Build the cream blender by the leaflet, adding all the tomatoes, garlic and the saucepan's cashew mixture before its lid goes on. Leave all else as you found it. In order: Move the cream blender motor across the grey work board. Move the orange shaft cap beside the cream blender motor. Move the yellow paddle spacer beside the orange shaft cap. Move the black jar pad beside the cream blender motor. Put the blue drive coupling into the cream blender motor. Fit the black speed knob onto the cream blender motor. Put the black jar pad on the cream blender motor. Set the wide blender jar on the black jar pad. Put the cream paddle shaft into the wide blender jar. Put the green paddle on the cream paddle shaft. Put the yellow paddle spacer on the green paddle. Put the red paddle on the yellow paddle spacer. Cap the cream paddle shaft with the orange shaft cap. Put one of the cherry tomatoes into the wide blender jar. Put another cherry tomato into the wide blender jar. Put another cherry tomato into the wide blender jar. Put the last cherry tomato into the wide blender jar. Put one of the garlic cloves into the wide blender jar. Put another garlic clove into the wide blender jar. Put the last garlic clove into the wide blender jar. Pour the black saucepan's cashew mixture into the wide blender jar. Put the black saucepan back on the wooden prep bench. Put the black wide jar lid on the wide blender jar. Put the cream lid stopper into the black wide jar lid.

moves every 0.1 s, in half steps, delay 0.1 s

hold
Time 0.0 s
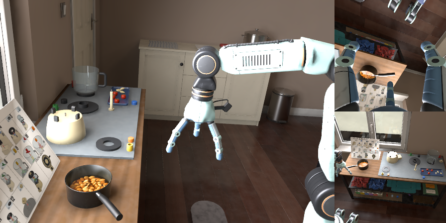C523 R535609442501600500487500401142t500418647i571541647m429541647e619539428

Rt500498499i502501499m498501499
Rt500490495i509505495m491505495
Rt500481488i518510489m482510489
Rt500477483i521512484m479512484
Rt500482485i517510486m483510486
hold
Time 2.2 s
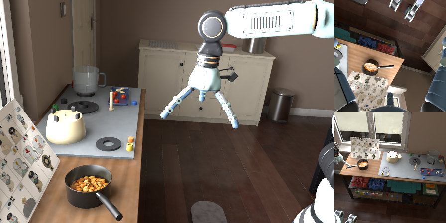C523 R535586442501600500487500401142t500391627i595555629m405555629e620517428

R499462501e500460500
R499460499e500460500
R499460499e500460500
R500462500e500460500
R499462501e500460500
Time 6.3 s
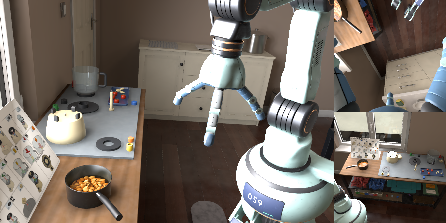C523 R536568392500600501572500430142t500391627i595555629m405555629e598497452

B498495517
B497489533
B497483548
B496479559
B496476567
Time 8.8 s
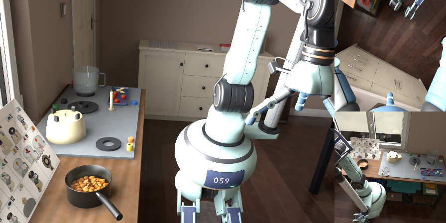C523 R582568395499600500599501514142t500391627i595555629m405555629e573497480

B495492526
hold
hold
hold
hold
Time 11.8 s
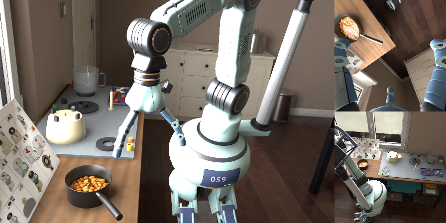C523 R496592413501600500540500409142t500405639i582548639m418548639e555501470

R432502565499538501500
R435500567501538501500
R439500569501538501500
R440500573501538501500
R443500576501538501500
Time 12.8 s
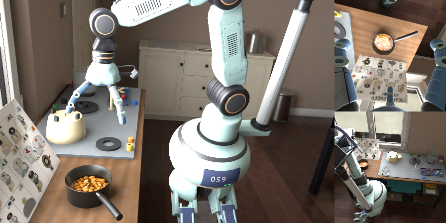C523 R464592453501600499470499405142t500405639i582548639m418548639e543501476

R466500589503538500500
R469500589501538501500
R475500591501538501500
R478500591500538500500
R482500593500540500500
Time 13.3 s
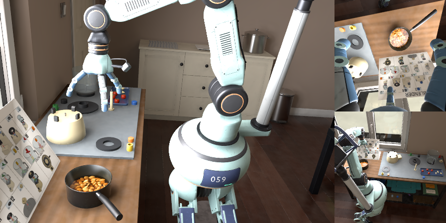C523 R456592477500600500438500422142t500405639i582548639m418548639e538501482

R486500594501540501500
R492500594503538500500
R496500595501538499500
R499500595500538500500
R502500595501538501500
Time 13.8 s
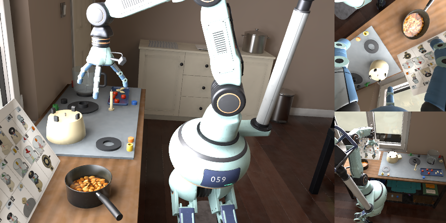C523 R453592502501600499414500449142t500405639i582548639m418548639e534501489

R509500593503538500500
R513500591503536500500
R516500586500534500500
R517500576500532500500
R513500556501524499500
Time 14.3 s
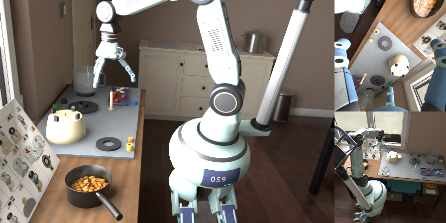C523 R456592525500600499402500478142t500405639i582548639m418548639e533501498

R510500536503516500500
R505500518
R503500506500502500500
R500500500
hold
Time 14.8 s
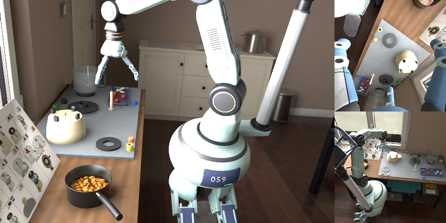C523 R458592534500600500400500492142t500405639i582548639m418548639e533501501

hold
hold
hold
R487510505500502500500
R472522510500504500500
R454538517500506500500
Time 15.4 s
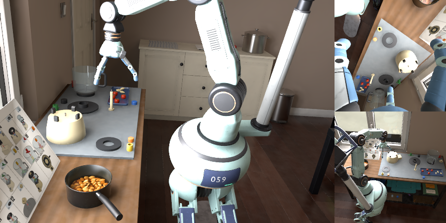C523 R456593534500600500400500493142t500405639i582548639m418548639e531502501

R440550523500506500500
R427558528501508501500
R422562528501510501500
R422564528500510500500
R422564531500508500500
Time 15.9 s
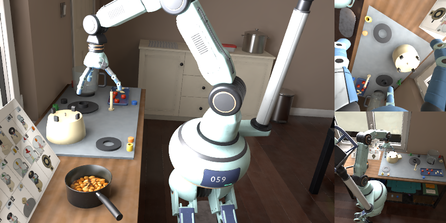C523 R440606540501600500400501499142t500405639i582548639m418548639e514511508

R422564531500508503500
R422564528500510503500
R420564530501510501500
R422562528501508501500
R427558528500508503500
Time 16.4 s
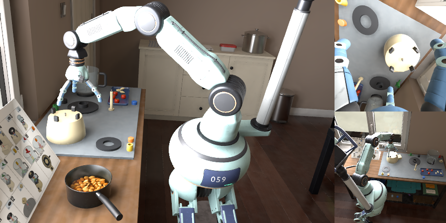C523 R417625549501600500400501508142t500405639i582548639m418548639e494531518

R436552525500508503500
R453538519
R468526511501504501500
R483512506
hold
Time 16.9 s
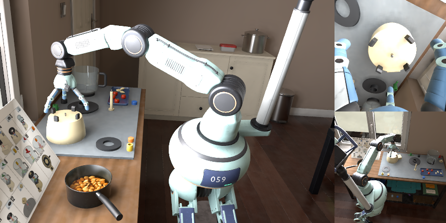C523 R404636554501600500401501514142t500405639i582548639m418548639e482552524

hold
hold
hold
hold
hold
R497516497499498501500
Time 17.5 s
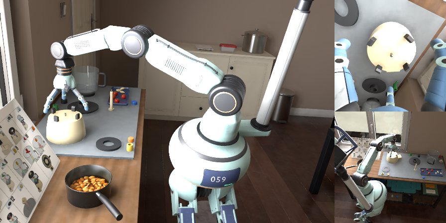C523 R403636554500600500401500514142t500405639i582548639m418548639e482553524

R494534497t500508505i494496504m506496504
R496546499t500514508i489493508m511493508
R499548499t500513507
R499544499t500510504i490495505m510495505
R499534499t500506501i490494502m510494502
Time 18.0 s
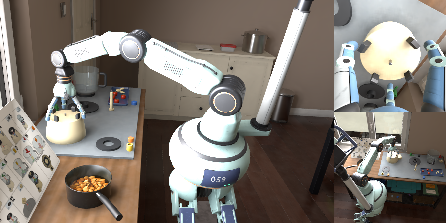C523 R403645553500600500401500513142t500416646i574543645m426543644e481557525

R500520500t500503500i496498501m504498501
Rt500492497i500500501m502499500
Rt500509503i478487506m521488505
Rt500528506i455474504m544475504
Rt500544505i438464495m561465495
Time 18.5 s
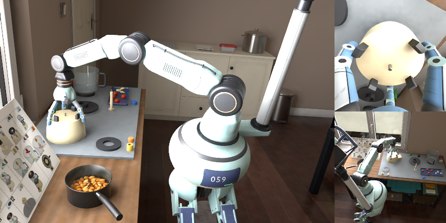C523 R402649553500600500401500513142t500417645i569540647m432539646e480559525

hold
R501502499i438465494m560467494
R501492499
R506480503500496500500m561468494
R519472518500492500500
R537466534500488500500t500541503i439465494m560467494
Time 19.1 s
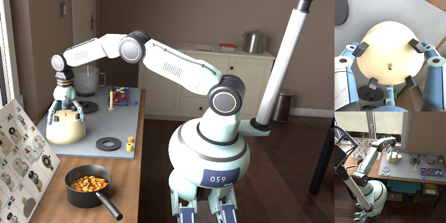C523 R403649553500600500401500512140t500421647i567539647m433537647e480558525

R553466555501484501500
R565468568500484500500
R566470570500484500500
R566472567501484501500
R565472563501484501500
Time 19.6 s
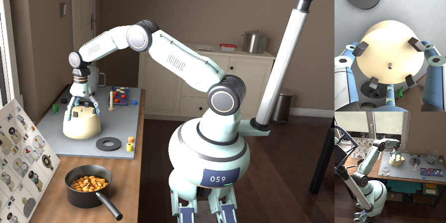C523 R417648567500600499400500497139t500420647i569537647m436537648e487548531

R567472565501484501500
R567474565501484501500
R566474564503482500500
R566456564503482500500
R566458561503484500500
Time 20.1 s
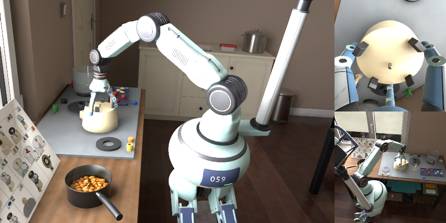C523 R436647586500600499402500479139t500420647i568538647m435537648e495541541

R566470558501484501500
R558486552501486501500
R542492539501488501500
R525498523503488500500
R510500507
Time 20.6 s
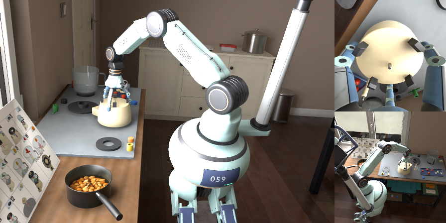C523 R450647601500600499406500466139t500420646i568538647m434536648e503538549

R504498498
R500492497
hold
hold
R501480499500500500500
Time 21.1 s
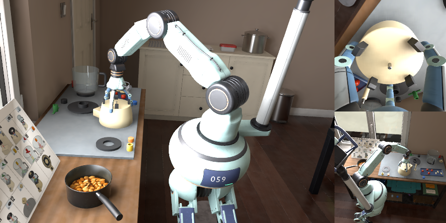C523 R451648601500600499407499464139t500419646i568537647m435536648e503539550

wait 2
R500482497
hold
R501480499
hold
R501480499
hold
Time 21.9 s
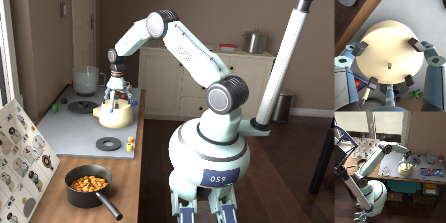C523 R451648601499600499407499464139t500420646i568537647m435536648e503538550

R501498499t500534505i450472500m548473499
Rt500513503i481489504m518490503
Rt500499500i500501500m499500500
Rt500497500i502502500m498502501
Rt500496500i504503499m496502500
Rt500486492i513509491m486509492
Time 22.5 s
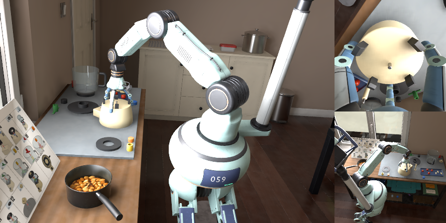C523 R451648602499600500407499464142t500417646i571539647m433537648e503539550

Rt500485490i511507492
Rt500489491i507505494
Rt500499498i502502498
Rt500503502m498502498
hold
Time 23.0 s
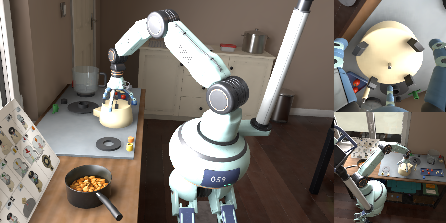C523 R451648601499600499407499464142t500402636i581546640m419546640e503538550

Rt500502502
hold
hold
R499496499
R497490497
R497474497
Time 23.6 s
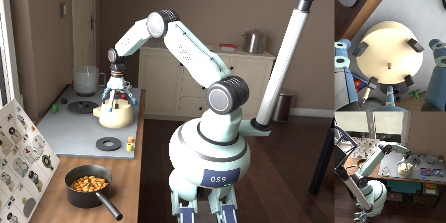C523 R451648601500600499407499464142t500406639i581547639m418547639e503538550

R499458499t500508504i495497504m506497504
R501452499500502500500t500514507i490494507m511494507
R503454494i490494507m511494507
R509462481500504500500t500508503i489494504m510494504
R517470467500506500500t500504501i490494502m509495502
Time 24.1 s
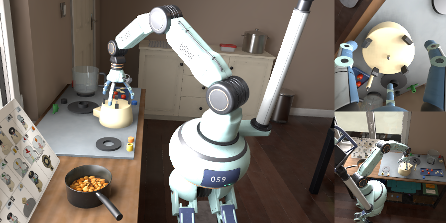C523 R451638600499600500406499465142t500417645i574542645m427542645e506533548

R527478451t500503501i489494501m512493501
R532486439499504499500t500504500i490494500m511494500
R534494436499506499500t500506500i490495500m510494500
R536500435t500510500i491495500m510495500
R536502432500504500500t500510500i490495500m510494500
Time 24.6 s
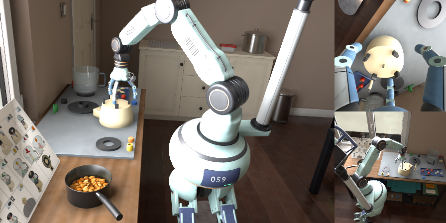C523 R457633589499600500405499469125t500424647i559534647m441534647e511522538

R536504432500504500500t500510500i491495500m510494500
R537508434499504499500t500508500i491495500m510494500
R534512436499504499500t500508500i491494500m510494500
R533518438499506499500t500509500i490494500m510494500
R533526438499506499500t500510500i490494500m510494500
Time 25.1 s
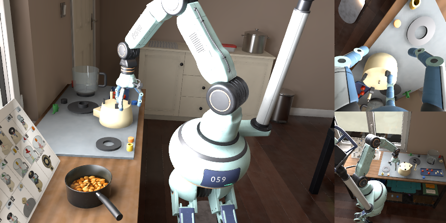C523 R467634571499600500404499472095t500438647i546527647m456526647e516513527

R529538442500506500500t500510500i490494500m511494500
R525548450500506500500t500509500i490494500m505497500
R523556461499506499500t500511500i495497500m505497500
R517562470499506499500t500512500i496498500m503498500
R511556483500504500500t500512500
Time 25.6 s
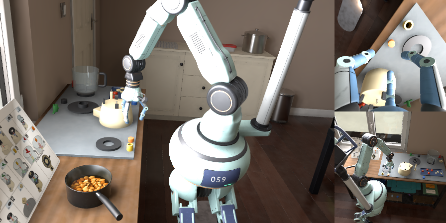C523 R475644556499600500402499478064t500453647i532518647m468518647e514513521

R505548491500504500500t500504499i492496498m508496498
R503534497t500515495i479488491m521488491
R500522500t500503500i500500499m499500500
R500512500i506503502
hold
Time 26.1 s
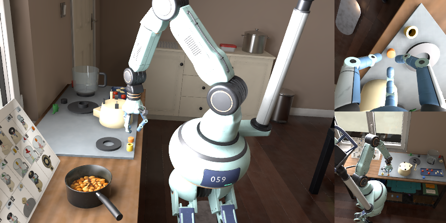C523 R477657552500600500402500481029t500471644i517510642m483510642e508518524

hold
hold
hold
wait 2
R499512499500502500500
R496526499t500506500i494497500m505497500
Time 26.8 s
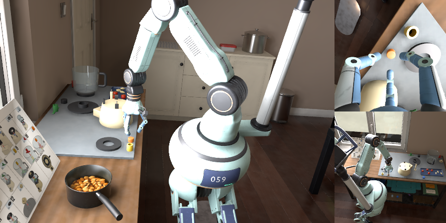C523 R477657552500600500402500481049t500468647i528516647m471516647e508519524

R496534499t500512500i489494500m510494500
R499538499501500499500t500512500i489494500m511494500
R500534500t500503500i498499500m505498500
R500526500t500505498i494496497m506497498
R500514500t500503500i497498500m504498500
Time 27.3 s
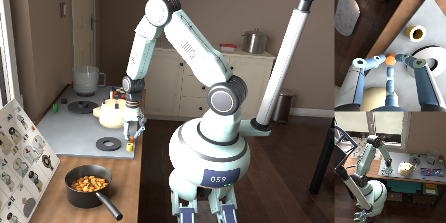C523 R477666552501600500402501482027t500479647i519511647m481511647e502525526

Rt500504499i494497498m504497498
Rt500507497i491495496m508495496
Rt500511495i486492493m512493493
Rt500507497i491494496m508496496
Ri492494496
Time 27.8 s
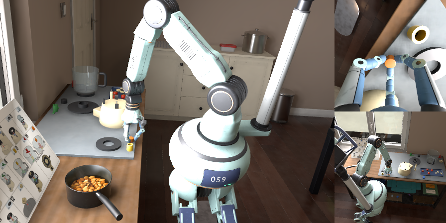C523 R477668552500600500402500482022t500481646i516510646m484509645e501526527

R500498500
R500488500500498500500
R499478504500496500500
R499476524500492500500
R499480548500486500500
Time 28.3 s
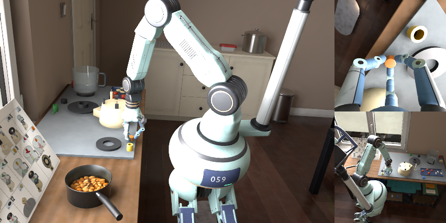C523 R477665552500600500402500481022t500481646i517510646m484509645e502524526

R498492567500484500500
R498504572500486500500
R499514557500488500500
R500520533500488500500
R501522514
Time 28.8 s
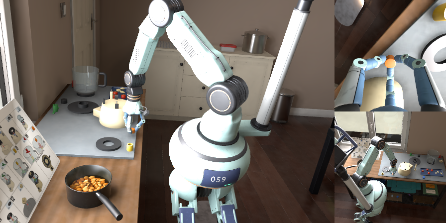C523 R476664568500600500405500469022t500481646i517510646m484509645e505526536

R500518503
R500512500
hold
hold
Rt500506498i493495497m506497498
Rt500502499i497498499m502499499
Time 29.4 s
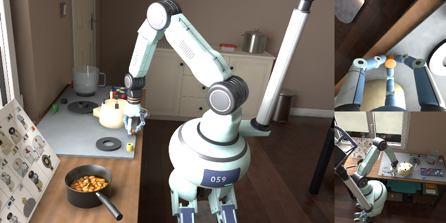C523 R476668569500600500406500466023t500480646i517510646m483510646e504529539

Rt500499500i501501500m499501500
Rt500497500i503502500m497502500
Rt500495500i504502500m496502500
Rt500488500i510505500m490506500
Rt500491500
Ri506503500m494504501
hold
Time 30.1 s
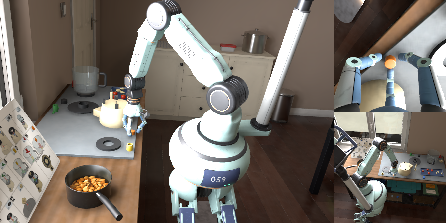C523 R476668569500600500406500466044t500469646i526515646m474515646e504529539

hold
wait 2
R500486500t500498500i502501500m498501500
R501472496
R501466479500504500500
R501468457500508500500
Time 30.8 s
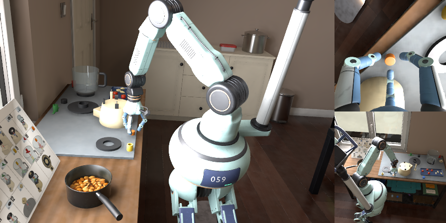C523 R476665569500600500406500466049t500468646i528516646m472517647e505527538

R503474432500510500500
R505480415500510500500
R507482408500512500500
R505482406500512500500
R505484415499510499500
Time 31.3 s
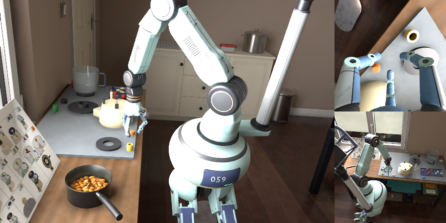C523 R478658548500600501403500476050t500467646i529517646m471517647e507519523

R503486426497508500500
R502490448497508500500
R502494466
R501498484
hold
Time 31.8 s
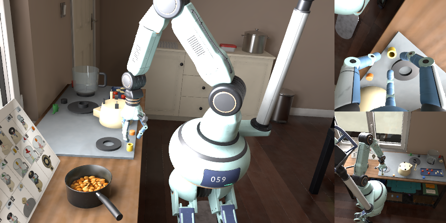C523 R479655533500600500402500482050t500467646i529517646m471517647e509515510

R500500500
hold
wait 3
R499512499
R497526497t500505500i495497500m505497500
R497536497t500511500i490494500m510494500
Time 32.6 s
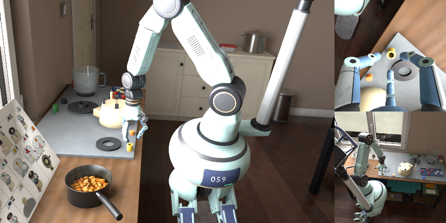C523 R479656533500600500402500482050t500467646i529517646m471517647e508515510

R497538497501502501500t500511500m510494500
R499534499t500510500i490495500m510494500
R500526500500500500500t500502499i496498498m505497498
R501514501t500503500i497498500m504498500
Rt500502499i497498498m503498498
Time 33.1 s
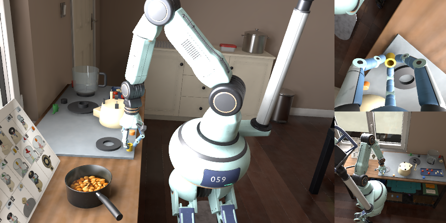C523 R478665532500600500402500482025t500480646i518510646m482510647e501521512

Rt500507498i492496497m508495497
Rt500510496i487493494m512492494
Ri488493494m512493494
hold
R500498500i490493495
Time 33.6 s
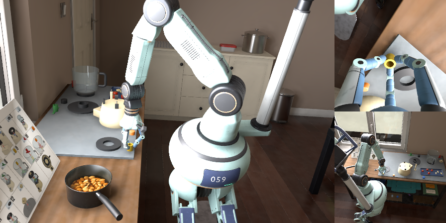C523 R478666532500600500402500482021t500481646i516510645m484509646e501522512

R500488500500498500500
R499478504t500509496
R499476521500494500500
R500480541500490500500
R498490564500488500500
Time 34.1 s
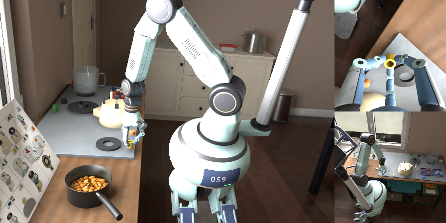C523 R478662534500600500402500480021t500481646i516509645m484509646e504519513

R497498574500488500500
R499504575500488500500
R498508567501488499500
R497514547503490500500
R498520526501492501500
